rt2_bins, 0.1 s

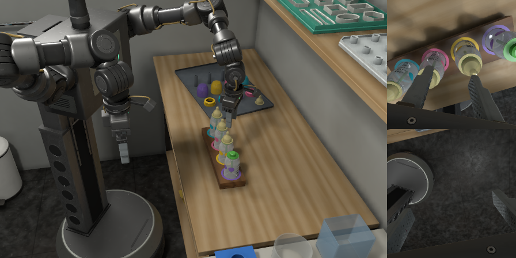R 394 -362 1179, 0 1 -100, 53 -85 0, 110. L 584 99 998, 0 0 -100, -4 -100 0, 50. Base. Camera 854 -1061 1855, -27 75 -61, 94 35 1

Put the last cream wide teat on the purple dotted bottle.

0 128 128 128 128 128 128 0 129 146 125 128 128 128 139 128 128 128
